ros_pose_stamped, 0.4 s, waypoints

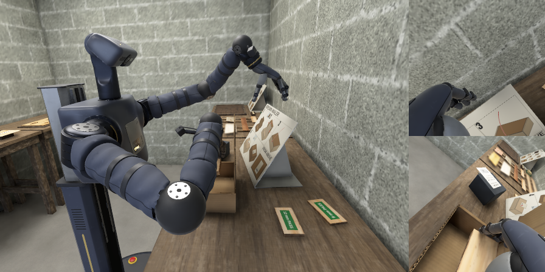R 391 1 113, 0 2 -100, 8 100 2, 96, tips 15 -20 118, 21 111 122, 5 111 122, -13 111 120, -28 104 102. L 623 106 345, 0 0 -100, -100 0 0, 96, tips 15 12 123, 21 -106 124, 4 -106 125, -13 -107 122, -28 -104 102. Base. Camera 410 -744 475, -5 95 -31, 100 4 -4
right_pose: {position: {x: 0.3910, y: 0.0011, z: 0.1133}, orientation: {x: -0.041, y: -0.999, z: -0.009, w: 0.001}}
right_gripper: {position: 0.0960}
right_thumb: {thumb_x: 0.0151, thumb_y: -0.0205, thumb_z: 0.1183}
right_index: {index_x: 0.0211, index_y: 0.1112, index_z: 0.1220}
right_middle: {middle_x: 0.0045, middle_y: 0.1112, middle_z: 0.1222}
right_ring: {ring_x: -0.0126, ring_y: 0.1105, ring_z: 0.1198}
right_little: {little_x: -0.0282, little_y: 0.1035, little_z: 0.1025}
left_pose: {position: {x: 0.6225, y: 0.1060, z: 0.3450}, orientation: {x: 0.707, y: -0.707, z: 0.000, w: 0.001}}
left_gripper: {position: 0.0960}
left_thumb: {thumb_x: 0.0151, thumb_y: 0.0120, thumb_z: 0.1231}
left_index: {index_x: 0.0211, index_y: -0.1056, index_z: 0.1242}
left_middle: {middle_x: 0.0040, middle_y: -0.1062, middle_z: 0.1253}
left_ring: {ring_x: -0.0125, ring_y: -0.1069, ring_z: 0.1215}
left_little: {little_x: -0.0281, little_y: -0.1044, little_z: 0.1022}
base: {forward: 0.0000, left: 0.0000, turn_left: 0.000}

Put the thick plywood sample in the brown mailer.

right_pose: {position: {x: 0.3900, y: 0.0013, z: 0.0965}, orientation: {x: -0.041, y: -0.999, z: -0.010, w: 0.000}}
right_thumb: {thumb_x: 0.0139, thumb_y: -0.0141, thumb_z: 0.1202}
right_index: {index_x: 0.0211, index_y: 0.0989, index_z: 0.1267}
right_middle: {middle_x: 0.0045, middle_y: 0.1065, middle_z: 0.1242}
right_ring: {ring_x: -0.0116, ring_y: 0.1047, ring_z: 0.1216}
right_little: {little_x: -0.0282, little_y: 0.1025, little_z: 0.1035}
